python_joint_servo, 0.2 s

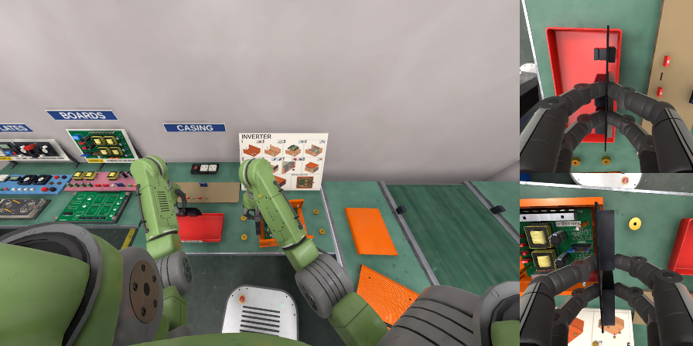R joints -38 -18 79 52 119 149 56, 402 57 978, 0 0 -100, -21 98 0, 10, tips 18 -12 146, 18 13 146, -18 14 146, -18 -12 146. L joints 30 -32 85 56 126 139 -77, 398 384 949, 0 0 -100, 99 12 0, 0, tips 18 5 145, 18 -6 146, -18 -5 146, -18 6 146. Torso joints 768. Base. Head 7 52. Camera 108 11 1609, 61 7 -79, 12 -99 0
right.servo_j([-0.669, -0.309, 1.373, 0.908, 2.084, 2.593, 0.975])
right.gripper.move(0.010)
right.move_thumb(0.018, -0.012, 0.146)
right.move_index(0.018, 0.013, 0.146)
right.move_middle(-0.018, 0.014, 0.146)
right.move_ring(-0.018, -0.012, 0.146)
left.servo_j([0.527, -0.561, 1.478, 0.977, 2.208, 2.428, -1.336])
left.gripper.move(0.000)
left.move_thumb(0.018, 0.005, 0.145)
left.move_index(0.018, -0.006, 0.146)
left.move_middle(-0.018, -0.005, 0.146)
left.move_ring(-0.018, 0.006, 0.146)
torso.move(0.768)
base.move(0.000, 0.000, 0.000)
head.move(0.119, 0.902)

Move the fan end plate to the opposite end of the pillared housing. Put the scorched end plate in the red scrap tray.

right.servo_j([-0.669, -0.299, 1.314, 0.941, 2.115, 2.554, 1.006])
right.gripper.move(0.000)
right.move_thumb(0.018, 0.017, 0.127)
right.move_index(0.018, -0.029, 0.115)
right.move_middle(-0.018, -0.030, 0.116)
right.move_ring(-0.018, 0.030, 0.116)
left.servo_j([0.524, -0.546, 1.427, 0.991, 2.236, 2.389, -1.304])
left.gripper.move(0.001)
left.move_thumb(0.018, -0.022, 0.127)
left.move_index(0.018, 0.034, 0.114)
left.move_middle(-0.018, 0.034, 0.115)
left.move_ring(-0.018, -0.034, 0.114)
